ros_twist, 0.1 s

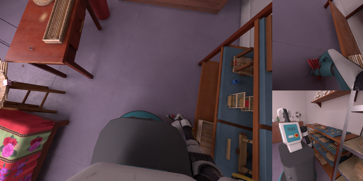R 241 -334 46, -20 1 -98, 74 -65 -16, 0, tips 20 27 128, 20 41 64, 6 36 73, -13 107 121, -19 34 63. Base. Camera 284 6 1018, 21 8 -97, 10 -99 -6

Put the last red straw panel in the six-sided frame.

twist: {linear: {x: 0.000, y: 0.000, z: 0.000}, angular: {x: 0.00, y: 0.00, z: 0.00}}
gripper: {position: 0.000}
thumb: {thumb_x: 0.000, thumb_y: 0.000, thumb_z: 0.000}
index: {index_x: 0.000, index_y: 0.000, index_z: 0.000}
middle: {middle_x: 0.000, middle_y: 0.000, middle_z: 0.000}
ring: {ring_x: 0.000, ring_y: 0.000, ring_z: 0.000}
little: {little_x: 0.000, little_y: 0.000, little_z: 0.000}
cmd_vel: {linear: {x: 0.000, y: 0.000}, angular: {z: 0.00}}
